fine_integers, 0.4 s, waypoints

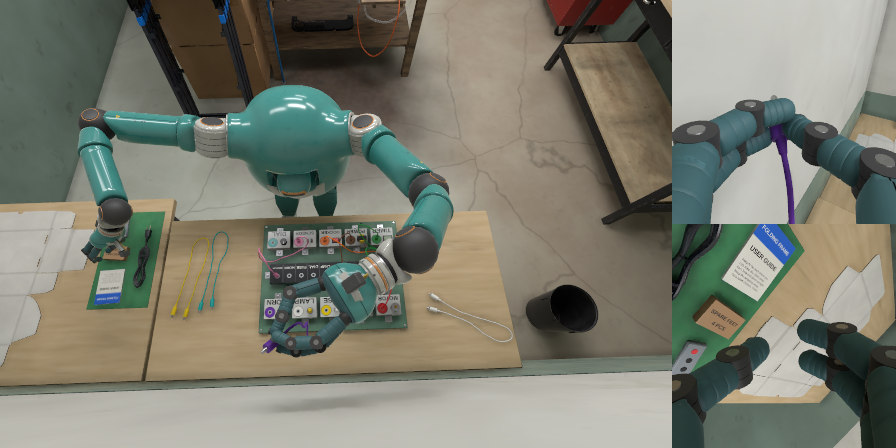R 377 -584 1016, 22 -61 -76, 68 -46 57, 18, tips 0 -18 146, 12 17 147, -12 17 147. L 655 52 1478, 51 -86 0, -86 -51 0, 0, tips 0 8 143, 12 -1 144, -12 -15 147. Base. Camera 682 132 1951, -38 0 -93, 2 100 -1
37703,-58354,101623,22195,10053,-648,1844,0,-1848,14563,1152,1684,14696,-1151,1727,14685,65496,5185,147847,15891,-9088,15879,0,0,789,14287,1151,-132,14369,-1152,-1458,14739,0,0,0

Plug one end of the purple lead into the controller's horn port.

37700,-58320,101644,22186,10050,-653,1876,0,-1815,14555,1152,1714,14706,-1151,1757,14695,65486,5233,147853,15896,-9084,15872,0,0,332,14083,1151,26,14288,-1151,-456,14391,178,-5473,0
